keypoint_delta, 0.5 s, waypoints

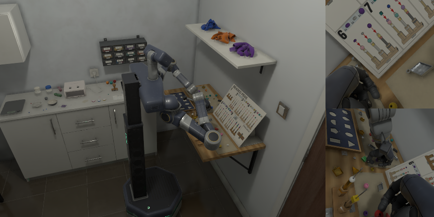R 257 1030 1416, 0 100 0, 40 0 92, 3, tips 17 34 106, 18 58 108, 7 45 63, -10 42 56, -22 41 51. L 341 1172 1653, 0 100 0, -99 0 -10, 13, tips 18 -27 106, 18 -66 108, 6 -43 74, -10 -40 66, -22 -39 60. Base. Camera 2062, 0 57 82, 100 0 0

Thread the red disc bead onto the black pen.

R500514502502499503498499495t501504498i501495498m500499501r500500500l501500501 L500500500496499499504499500t500501500i500500500m500500500r500499499l500500499 B500500500
